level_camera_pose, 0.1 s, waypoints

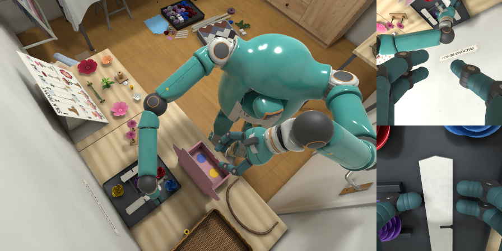R -96 1045 146, 0 100 0, 63 0 -77, 37, tips 0 -28 129, 12 26 130, -12 26 130. L 132 554 174, -57 82 1, 0 1 -100, 26, tips 0 22 146, 12 -20 146, -12 -20 146. Base. Camera 1050, 6 90 43, 100 -7 0
R476761286500600500563500423037t500500500i500500500m500500500 L533638293443582501500501400026t500500500i500500500m500500500 B500500500

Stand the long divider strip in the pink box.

R476762286501600500563500423037 L533638293443582500502501400027
